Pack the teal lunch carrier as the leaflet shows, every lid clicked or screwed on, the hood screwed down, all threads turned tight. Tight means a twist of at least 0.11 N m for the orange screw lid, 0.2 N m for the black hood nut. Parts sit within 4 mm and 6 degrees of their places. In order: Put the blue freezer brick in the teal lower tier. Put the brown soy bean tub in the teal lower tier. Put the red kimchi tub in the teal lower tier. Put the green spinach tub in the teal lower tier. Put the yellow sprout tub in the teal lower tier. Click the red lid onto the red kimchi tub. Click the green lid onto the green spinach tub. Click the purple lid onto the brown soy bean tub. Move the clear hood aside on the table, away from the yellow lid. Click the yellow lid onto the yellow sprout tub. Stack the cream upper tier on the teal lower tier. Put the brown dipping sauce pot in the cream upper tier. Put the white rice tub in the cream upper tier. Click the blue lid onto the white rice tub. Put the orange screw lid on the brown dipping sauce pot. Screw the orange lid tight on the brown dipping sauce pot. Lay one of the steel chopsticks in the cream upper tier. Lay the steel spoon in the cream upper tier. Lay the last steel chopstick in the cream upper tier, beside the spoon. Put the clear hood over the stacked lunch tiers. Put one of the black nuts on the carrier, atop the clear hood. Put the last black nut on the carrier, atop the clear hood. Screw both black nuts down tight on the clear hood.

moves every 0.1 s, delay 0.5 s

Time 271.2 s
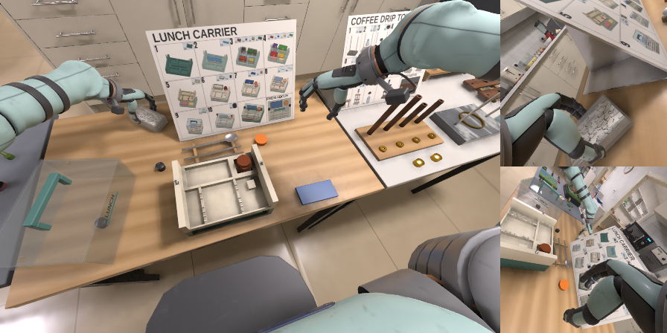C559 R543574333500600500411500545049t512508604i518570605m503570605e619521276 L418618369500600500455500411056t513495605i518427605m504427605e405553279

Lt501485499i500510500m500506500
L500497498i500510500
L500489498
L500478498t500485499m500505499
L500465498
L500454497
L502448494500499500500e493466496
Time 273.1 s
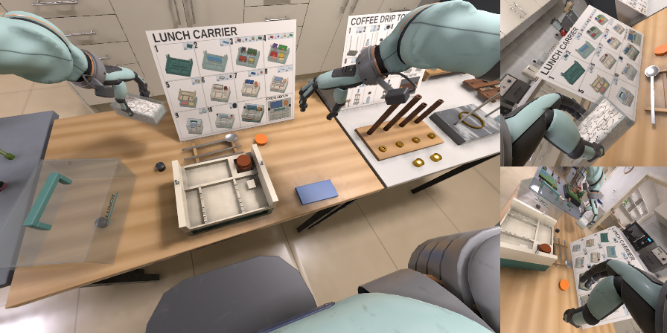C559 R543574333500600500411500545049t512508604i518570605m503570605e619521276 L435585343500600501473501404051t512493604i518430606m503429605e396508264

L519497493500492500500
L509498496
L502498498
hold
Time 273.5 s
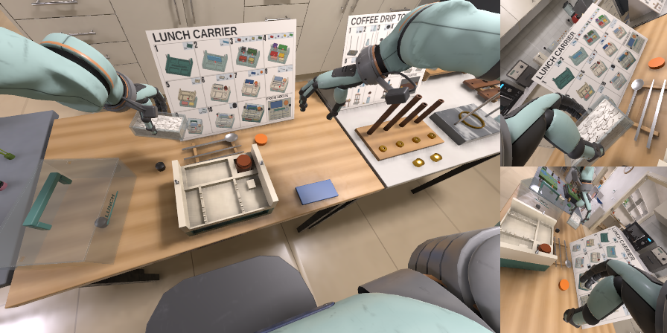C559 R542574333500600500411500545049t512508604i518570605m503570605e619521276 L451584330500600501495501400051t512493604i518430606m503429605e403500263

hold
L500498499500499500500
hold
B500499500
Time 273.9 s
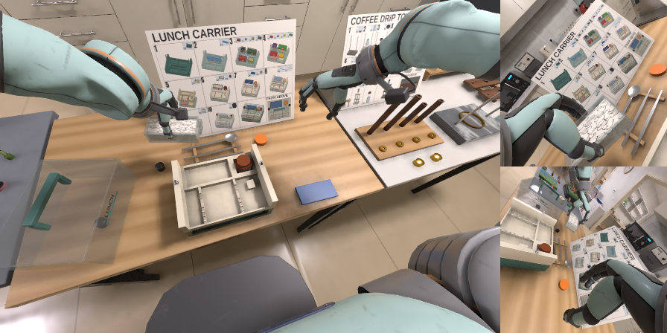C559 R542574333500600500411500545049t512508604i518570605m503570605e618521276 L458584328500600500505500400051t512493604i518430606m503429605e411496266

B500496500
Lt502485499 B500494500
hold
hold
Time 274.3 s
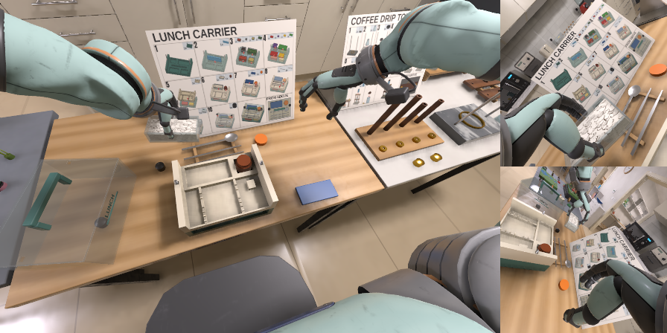C559 R542574333500600500411500545049t512508604i518570605m503570605e619521276 L459583328500600500506500400051t512493604i518430606m503429605e411496266

hold
hold
hold
hold
